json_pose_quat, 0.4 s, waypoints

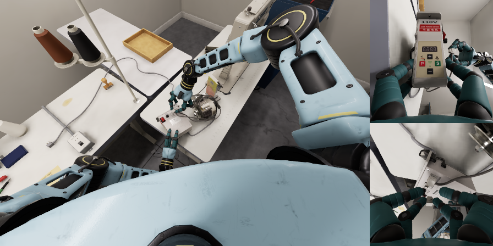R 474 -47 141, -18 40 -90, -66 -73 -19, 24, tips 19 -20 109, 19 20 109, -19 10 132, -19 -17 134. L 365 -5 68, 93 -38 6, -6 -1 100, 49, tips 19 29 130, 19 -36 131, -19 -36 131, -19 29 130. Base. Head -12 65. Camera 115 -13 715, 42 -9 -90, -21 -98 0
{"right": {"position": [0.474, -0.047, 0.141], "rotation": [0.159, -0.917, 0.330, 0.157], "gripper": 0.024, "thumb": [0.019, -0.020, 0.109], "index": [0.019, 0.020, 0.109], "middle": [-0.019, 0.010, 0.132], "ring": [-0.019, -0.017, 0.134]}, "left": {"position": [0.365, -0.005, 0.068], "rotation": [0.596, 0.576, 0.375, 0.416], "gripper": 0.049, "thumb": [0.019, 0.029, 0.130], "index": [0.019, -0.036, 0.131], "middle": [-0.019, -0.036, 0.131], "ring": [-0.019, 0.029, 0.130]}, "base": [0.000, 0.000, 0.000], "head": [-0.208, 1.127]}

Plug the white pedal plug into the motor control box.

{"right": {"position": [0.480, -0.043, 0.127], "rotation": [0.066, -0.869, 0.445, 0.206], "middle": [-0.019, 0.000, 0.128], "ring": [-0.019, -0.008, 0.131]}, "left": {"position": [0.365, -0.005, 0.070], "rotation": [0.602, 0.569, 0.370, 0.421], "gripper": 0.034, "thumb": [0.019, 0.009, 0.124], "index": [0.020, 0.001, 0.120], "middle": [-0.020, 0.002, 0.120], "ring": [-0.019, -0.003, 0.116]}}
